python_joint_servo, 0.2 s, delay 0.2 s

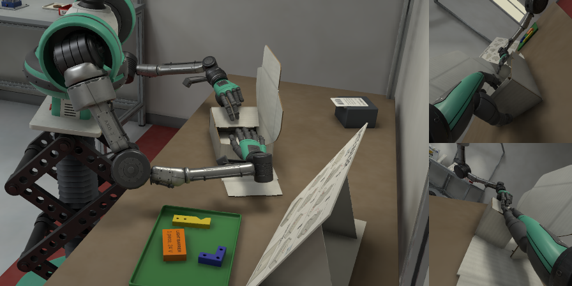R joints 28 22 -14 76 98 -89 -78, 462 -97 10, -13 58 -81, 4 82 58, 28, tips 50 105 74, 27 143 97, 5 153 102, -18 145 98, -39 122 85. L joints 7 39 -8 110 97 -58 -79, 454 133 55, 36 -45 -82, -8 86 -51, 68, tips 15 -5 125, 24 -88 126, 6 -88 125, -10 -40 66, -21 -39 60. Torso joints 240. Base. Camera 294 -1463 748, 6 90 -44, 100 -5 4
right.servo_j([0.496, 0.382, -0.240, 1.334, 1.707, -1.546, -1.363])
right.gripper.move(0.028)
right.move_thumb(0.050, 0.105, 0.074)
right.move_index(0.027, 0.143, 0.097)
right.move_middle(0.005, 0.153, 0.102)
right.move_ring(-0.018, 0.145, 0.098)
right.move_little(-0.039, 0.122, 0.085)
left.servo_j([0.130, 0.681, -0.143, 1.920, 1.693, -1.013, -1.383])
left.gripper.move(0.068)
left.move_thumb(0.015, -0.005, 0.125)
left.move_index(0.024, -0.088, 0.126)
left.move_middle(0.006, -0.088, 0.125)
left.move_ring(-0.010, -0.040, 0.066)
left.move_little(-0.021, -0.039, 0.060)
torso.move(0.240)
base.move(0.000, 0.000, 0.000)

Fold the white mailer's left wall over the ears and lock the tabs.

right.servo_j([0.496, 0.374, -0.246, 1.301, 1.702, -1.547, -1.381])
right.gripper.move(0.031)
right.move_thumb(0.051, 0.103, 0.077)
right.move_index(0.027, 0.144, 0.096)
right.move_ring(-0.017, 0.144, 0.098)
right.move_little(-0.039, 0.120, 0.087)
left.servo_j([0.115, 0.649, -0.131, 1.887, 1.738, -1.017, -1.431])
left.move_middle(0.006, -0.089, 0.125)
left.move_ring(-0.010, -0.040, 0.067)
left.move_little(-0.021, -0.039, 0.059)
torso.move(0.239)
